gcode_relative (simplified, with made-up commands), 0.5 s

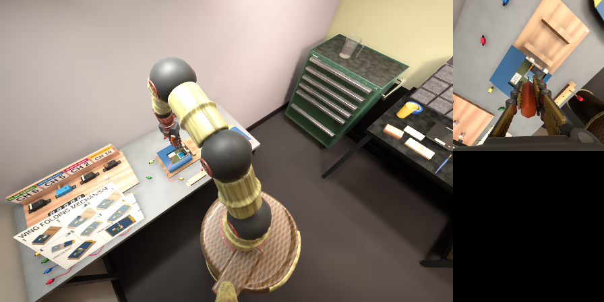R 609 -171 159, 0 2 -100, -92 -40 -1, 21. Base. Camera 21 133 1046, 31 -42 -85, -80 -59 0

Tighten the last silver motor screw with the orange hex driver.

G91 G1 X3.1 Y2.3 Z-1.3 A0.1 B0.3 C31.8 S12.4
